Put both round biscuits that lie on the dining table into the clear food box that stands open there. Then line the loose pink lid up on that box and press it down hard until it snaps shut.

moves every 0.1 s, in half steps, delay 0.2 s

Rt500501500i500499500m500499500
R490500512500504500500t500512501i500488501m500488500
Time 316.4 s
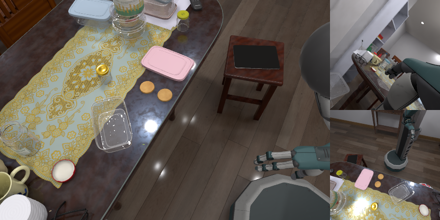C559 R560658299452588500413452509096t515488623i521606624m504606625e549561304

R475502531500512498500t500512501i500486501
R459504553500518498500t500509501i500489500m500488500
R448506569500522498500t500505500m500495500
R438506582502524498500t500502500i500499500m500501500
R431506594502524496500t500510501i500495501m500498500
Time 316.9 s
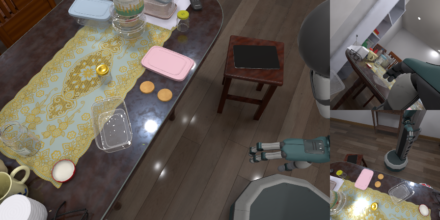C559 R552659308453588506414453519075t515501625i521590625m504592625e549555313

R425506604500524496500t500502500i500499500m500499500
R421508608500522496500t500508500i500494500m500496500
R423508608500520494500t501513500i500491500m500494500
R423506608500518494500t500497500i500503500m500499500
R423506610500516496500
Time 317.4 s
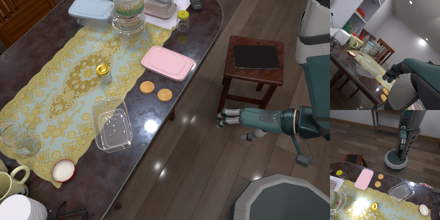C559 R533661334459590515418456536060t515511625i521583626m504589625e552543330

R421506610500514496500
R423508608500512496500
R427506604500512496500
R433506598500510496500
R436504590500508496500
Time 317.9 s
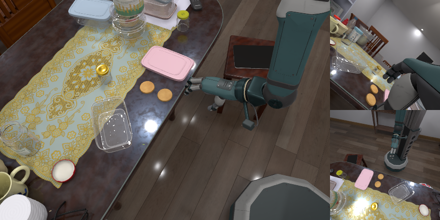C559 R512664361464591519421459546070t515504625i521590626m504590625e556539340

R442504580500506498500
R448504571500506498500
R458506563500504498500
R463504553500504498500
R469502545
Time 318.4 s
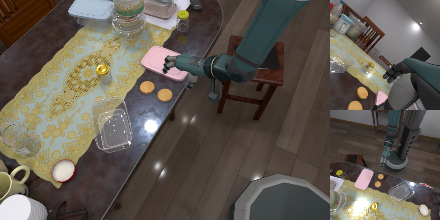C559 R497665381468592521423462551070t515504625i521590626m504590625e559543345

R473502537500502500500
R483502524
R492502512500500500500
hold
R502498500500500500500
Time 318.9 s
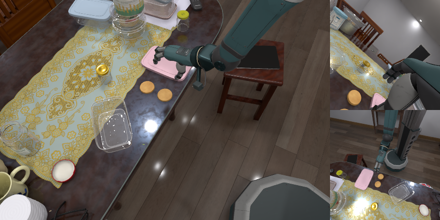C559 R491666389469593521423463552070t515504625i521590626m504590625e561547346

hold
hold
R500500500
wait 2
Re498500500
hold
Re498498500
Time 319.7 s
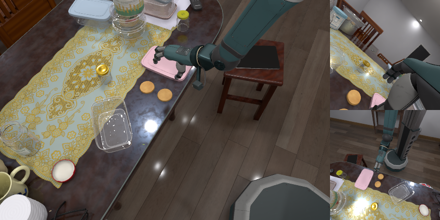C559 R491666389469593521423463552070t515504625i521590626m504590625e561547346

Re498498502
Re498498502
Re498498502
R500498500e498496502
Re498496502
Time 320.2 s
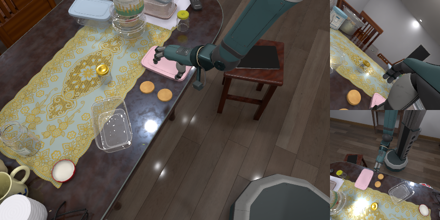C559 R491666389469593521423463552070t515504625i521590626m504590625e560547346

Re498498502
Re498498502
Re498498502
Re498500500
Re498498500
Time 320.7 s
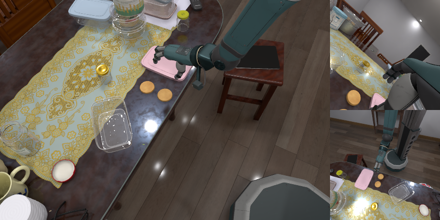C559 R491665389469593521423463552070t515504625i521590626m504590625e560546347

hold
hold
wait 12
R500502500
R500512500e500512500
R500526500e500526500
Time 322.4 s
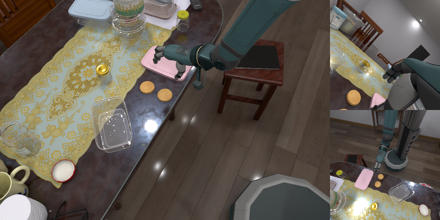C559 R491666389469593521423463552070t515504625i521590626m504590625e560546347

R500542500e500540500
R500552500e500552500
R502554500e500554500
R502550500e500550500
R500548500e500548500
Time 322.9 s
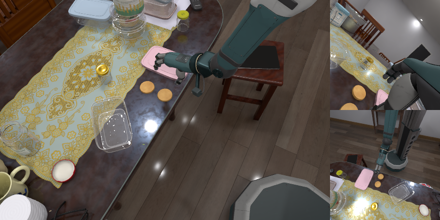C559 R491676389469593521423463552070t515504625i521590626m504590625e560557347

R500546500e500546500
R500544500e500544500
R500540500e500542500
R500538500e500538500
R502532500e498532502
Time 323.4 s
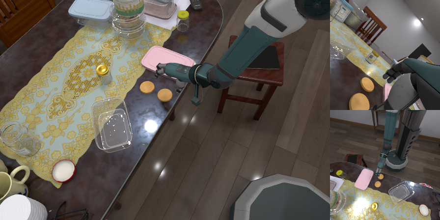C559 R491688389469593521423463552070t515504625i521590626m504590625e560569347

R502522500e498522502
R500508500e498508502
hold
hold
hold
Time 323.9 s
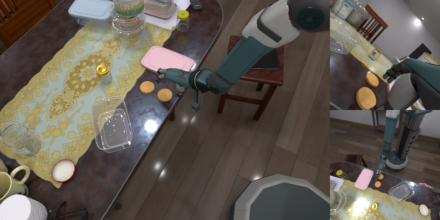C559 R491693389469593521423463552070t515504625i521590626m504590625e560574347

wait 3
Re500500502
Re500498502
Re500498502
hold
hold
